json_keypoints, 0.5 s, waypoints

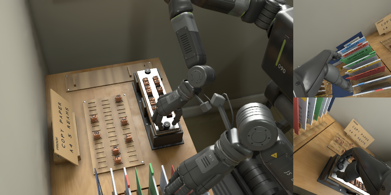R 447 -102 95, 0 0 -100, 99 -14 0, 30, tips 15 24 124, 24 69 125, 7 69 125, -10 40 66, -22 39 59. L 551 230 325, -1 0 -100, -100 0 1, 96, tips 15 12 123, 21 -106 124, 4 -106 125, -13 -107 122, -28 -104 102. Base. Camera 777 508 1015, -25 -61 -75, -93 37 1
{"right": {"points": [447.7, -101.8, 215.4, 422.4, -98.7, 95.5, 471.8, -105.9, 95.3], "thumb": [15.3, 24.2, 124.2], "index": [24.0, 69.1, 124.9], "middle": [6.8, 69.1, 124.7], "ring": [-10.2, 40.2, 65.6], "little": [-21.7, 39.0, 59.1]}, "left": {"points": [551.8, 230.5, 444.5, 493.1, 230.2, 324.9, 609.1, 230.1, 324.2], "thumb": [15.1, 12.0, 123.1], "index": [21.1, -105.7, 124.2], "middle": [4.0, -106.2, 125.3], "ring": [-12.5, -106.9, 121.5], "little": [-28.1, -104.4, 102.2]}, "base": [0.0, 0.0, 0.000]}

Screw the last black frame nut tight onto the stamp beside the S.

{"right": {"points": [448.5, -104.2, 216.4, 426.7, -116.2, 96.4, 470.3, -92.0, 96.4], "thumb": [15.4, 24.3, 124.2], "index": [23.9, 68.8, 124.9], "middle": [6.7, 68.7, 124.7], "ring": [-10.2, 40.2, 65.8], "little": [-21.4, 39.0, 59.2]}, "left": {"points": [551.6, 229.5, 444.5, 492.9, 229.3, 324.9, 608.9, 229.3, 324.2]}}
